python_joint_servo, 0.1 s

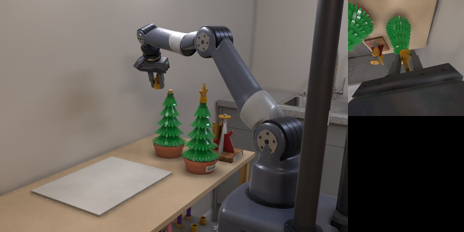R joints 18 53 32 -23 83 63, 658 -285 317, 8 -43 -90, 99 17 0, 29. Torso joints 566. Base. Camera -239 1067 588, 50 -83 -24, -85 -52 3
arm.servo_j([0.314, 0.922, 0.552, -0.402, 1.449, 1.095])
arm.gripper.move(0.029)
torso.move(0.566)
base.move(0.000, 0.000, 0.000)

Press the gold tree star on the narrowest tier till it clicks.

arm.servo_j([0.354, 0.977, 0.428, -0.411, 1.535, 1.118])
arm.gripper.move(0.000)
